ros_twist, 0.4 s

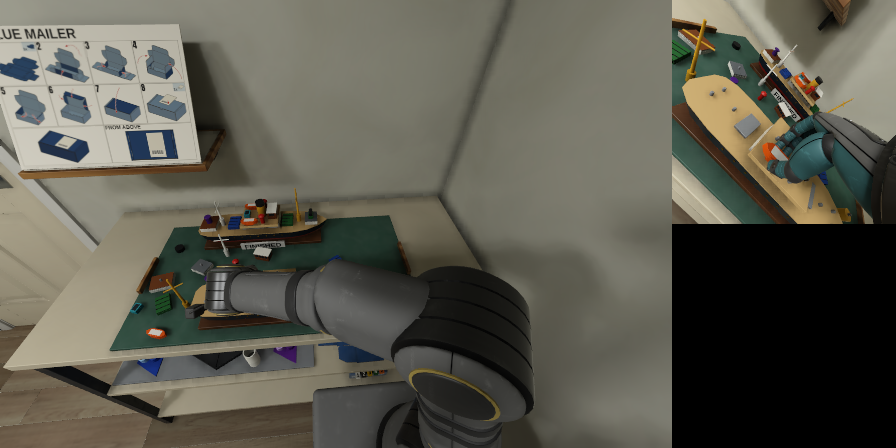R 347 313 125, 0 0 -100, 100 7 0, 13, tips 13 26 104, 18 53 105, 3 52 105. Base. Head -5 44. Camera 21 153 645, 72 -6 -69, -8 -100 0

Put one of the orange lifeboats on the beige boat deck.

twist: {linear: {x: 0.000, y: -0.005, z: -0.008}, angular: {x: 0.04, y: -0.01, z: -0.04}}
gripper: {position: 0.000}
thumb: {thumb_x: 0.000, thumb_y: 0.000, thumb_z: 0.000}
index: {index_x: 0.000, index_y: 0.000, index_z: 0.000}
middle: {middle_x: 0.000, middle_y: 0.000, middle_z: 0.000}
cmd_vel: {linear: {x: 0.000, y: 0.000}, angular: {z: 0.000}}
head: {pan: 0.00, tilt: 0.00}
